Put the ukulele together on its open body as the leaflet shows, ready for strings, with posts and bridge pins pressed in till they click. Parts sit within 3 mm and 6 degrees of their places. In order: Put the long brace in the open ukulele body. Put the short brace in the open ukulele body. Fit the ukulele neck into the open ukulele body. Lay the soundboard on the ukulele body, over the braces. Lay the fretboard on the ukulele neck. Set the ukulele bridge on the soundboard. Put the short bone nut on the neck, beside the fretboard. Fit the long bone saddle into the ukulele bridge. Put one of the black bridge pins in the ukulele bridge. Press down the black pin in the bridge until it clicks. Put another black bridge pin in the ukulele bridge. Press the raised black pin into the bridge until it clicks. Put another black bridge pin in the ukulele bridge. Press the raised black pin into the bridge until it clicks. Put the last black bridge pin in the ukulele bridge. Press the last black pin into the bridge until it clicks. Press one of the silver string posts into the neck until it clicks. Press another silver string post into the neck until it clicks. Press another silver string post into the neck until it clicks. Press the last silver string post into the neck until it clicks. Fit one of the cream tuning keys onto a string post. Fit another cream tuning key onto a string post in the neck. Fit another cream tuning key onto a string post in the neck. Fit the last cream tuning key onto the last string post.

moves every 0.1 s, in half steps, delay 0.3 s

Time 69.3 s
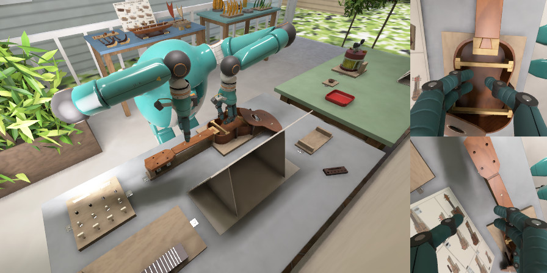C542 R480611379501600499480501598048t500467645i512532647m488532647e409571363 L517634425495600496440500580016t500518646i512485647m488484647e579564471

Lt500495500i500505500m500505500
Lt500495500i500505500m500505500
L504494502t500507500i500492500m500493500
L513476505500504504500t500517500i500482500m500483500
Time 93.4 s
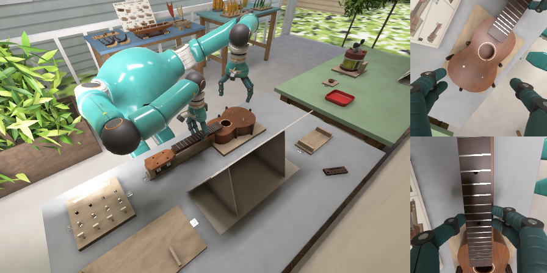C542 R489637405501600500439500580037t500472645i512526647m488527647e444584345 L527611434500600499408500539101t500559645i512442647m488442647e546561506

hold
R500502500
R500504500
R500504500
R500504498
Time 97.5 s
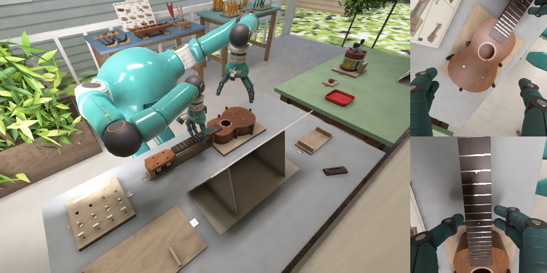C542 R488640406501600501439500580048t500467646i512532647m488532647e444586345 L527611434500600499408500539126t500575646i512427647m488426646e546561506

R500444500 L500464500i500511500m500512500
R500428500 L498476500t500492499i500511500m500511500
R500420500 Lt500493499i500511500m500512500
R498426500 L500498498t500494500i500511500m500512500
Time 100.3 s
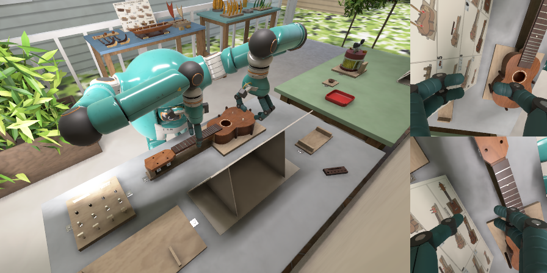C542 R488618380501600500475500597048t500467646i512532647m488532647e424573343 L535603390500600500430500572040t500529630i512472630m488472630e580559449

hold
hold
L511492507500490500500
L521486512500478500500
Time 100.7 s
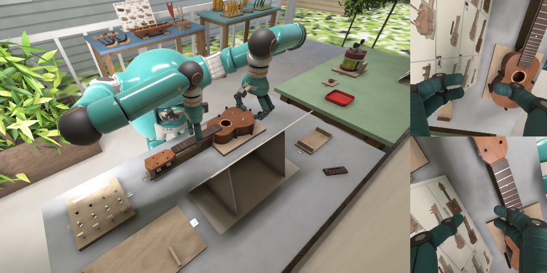C542 R488618380501600500475500597048t500467646i512532647m488532647e424573343 L535603390500600499430500572040t500529630i512472630m488472630e580559450

L526486513500464500500
L526488515500452500500
L532488516500442500500
L538488518500436500500
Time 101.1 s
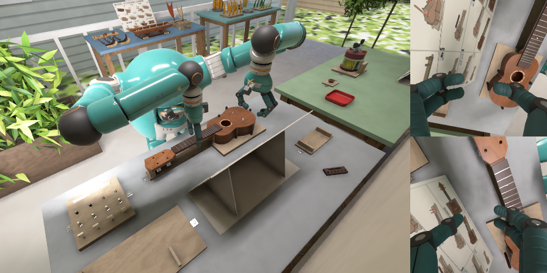C542 R488618380501600500475500597048t500467646i512532647m488532647e424573343 L538601392500600499423500563040t500529630i512472630m488472630e580559452

L542490517502434500500e506500538
L544492517502434500500
L542492515500434500500
L542494513500434500500
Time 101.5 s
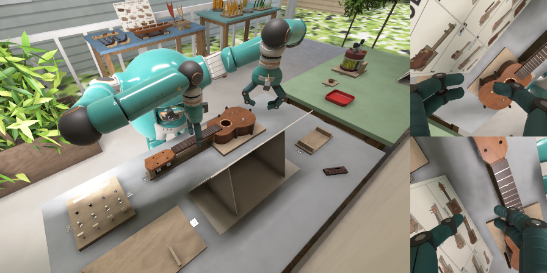C542 R488618380501600500475500597048t500467646i512532647m488532647e424573343 L546599396500600499403500523040t500529630i512472630m488472630e582560458

L540498512502436500500
L539500510502436500500
L541500507500434498500
L543500507500434498500e500502520
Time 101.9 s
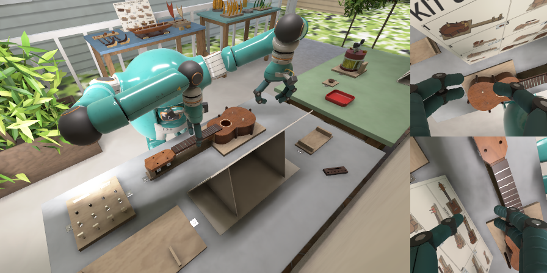C542 R488618380501600500475500597048t500467646i512532647m488532647e424573343 L555597399499600499404499473040t500529630i512472630m488472630e583561465

L543502507500434500500e500500518
L541502505500434500500
L543504503502434500500
L542506501502436500500
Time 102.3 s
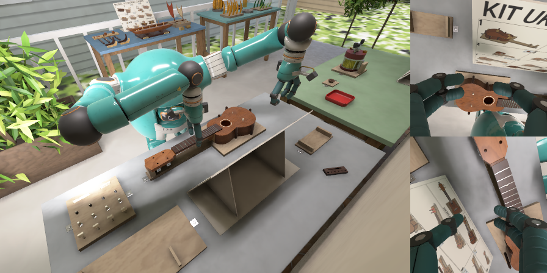C542 R488618380501600500475500597048t500467646i512532647m488532647e424573343 L565597401500600499429499430040t500529630i512472630m488472630e584562469

L542508499500436500500
L542510497500434498500
L542510495500434498500
L541510493500434500500
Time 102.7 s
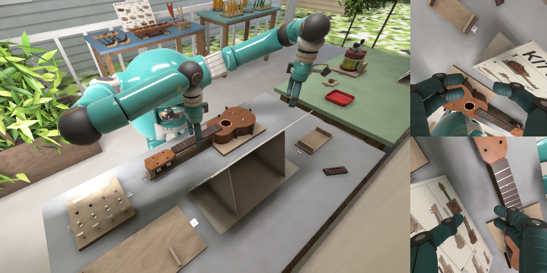C542 R488618380501600500475500597048t500467646i512532647m488532647e424573343 L574598401499600500472500404040t500529630i512472630m488472630e584563472

L541512491502434500500
L541514489502434500500e497494494
L539514489500434498500e497494494
L537514488500436498500
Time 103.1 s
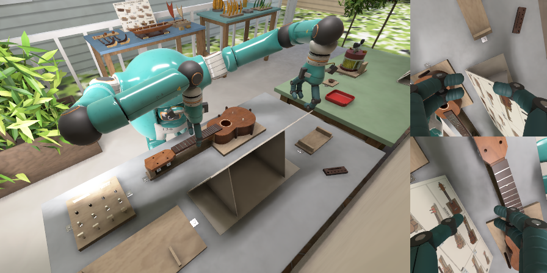C542 R488618380501600500475500597048t500467646i512532647m488532647e424573343 L583600400499600500522500403040t500529630i512472630m488472630e585565472

L537518486500436500500
L538520484500434500500
L536520482500434498500
L534520480500434498500
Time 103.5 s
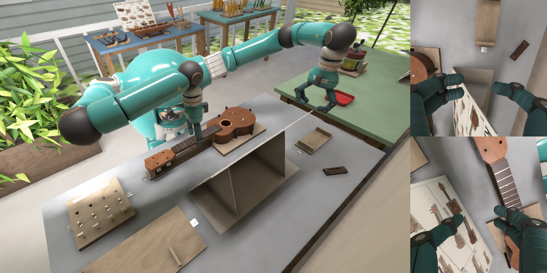C542 R488618380501600500475500597048t500467646i512532647m488532647e424573343 L592604397500600500566500425040t500529630i512472630m488472630e584564470

L534520478500434498500
L534522478500434500500
L532524478500434500500e497498476
L530526476500434500500
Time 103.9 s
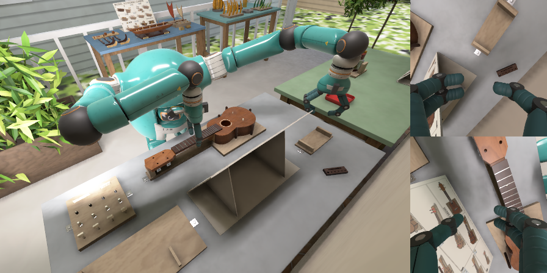C542 R488618380501600500475500597048t500467646i512532647m488532647e424573343 L600608393500600500594500467040t500529630i512472630m488472630e585565466

L527524475500434498500
L528526477502436498500
L525528475500436498500
L525530475500434500500
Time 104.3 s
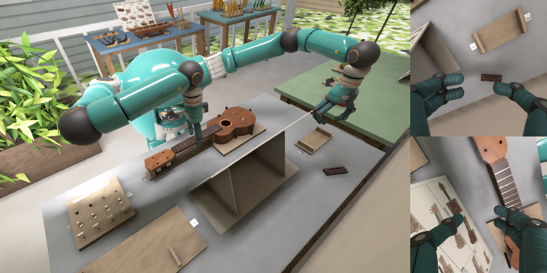C542 R488618380501600500475500597048t500467646i512532647m488532647e424573343 L607614388499600500599501517040t500529630i512472630m488472630e584565460

L523532475500434500500
L521532473500434498500
L523538471500434498500e492510463
L523546469500434498500e491514457
